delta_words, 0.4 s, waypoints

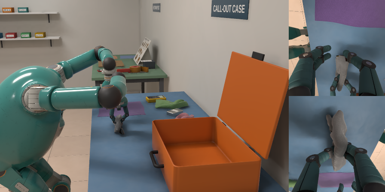R -134 567 1542, -2 98 18, -99 0 -14, 0, tips 0 -8 145, 12 7 146, -12 10 148. L -188 529 1690, 1 100 0, 99 -1 15, 30, tips 0 24 145, 12 -23 147, -12 -23 147. Base. Camera 1419, 0 27 96, 100 1 0

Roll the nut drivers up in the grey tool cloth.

R left 12 down 4 near 2 tipnear 2t500509496i500494497m500490496 L close 1t500500500i500500500m500500500
